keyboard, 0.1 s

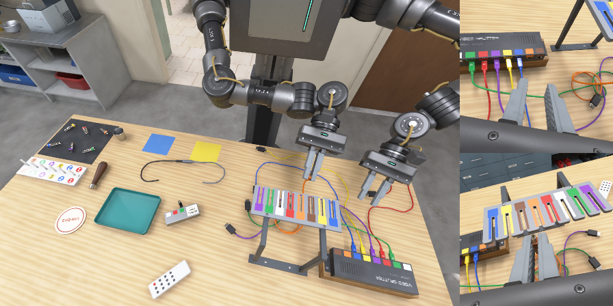R 204 467 278, -30 52 -80, -95 -7 32, 7. L 374 530 243, -41 64 -65, -84 0 54, 23. Base. Camera 693, 0 80 60, 100 0 0

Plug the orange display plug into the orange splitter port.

R> d5 f2 w3 q2 l4 x7 L> a1 r2 w4 e2 j1
